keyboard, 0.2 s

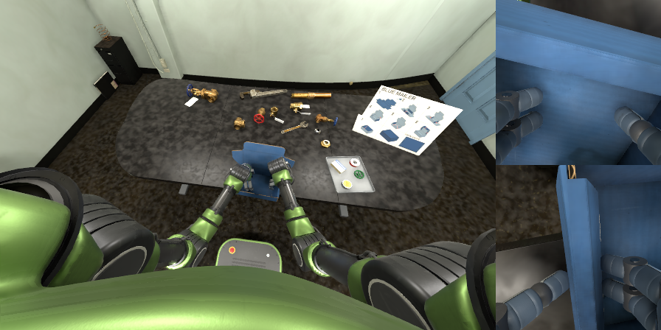R 168 872 359, -15 99 4, -97 -16 19, 24, tips 0 -15 143, 12 26 146, -12 26 146. L 16 873 395, 21 98 -4, 5 3 100, 61, tips 0 40 146, 12 -38 147, -12 -38 147. Base. Camera 1645, 0 86 50, 100 0 0

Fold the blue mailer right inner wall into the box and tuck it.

R> w1 x16 thumb 0 3 -1 index 0 -3 0 middle 0 -3 0 L> d1 r7 w3 z11 thumb 0 -1 0
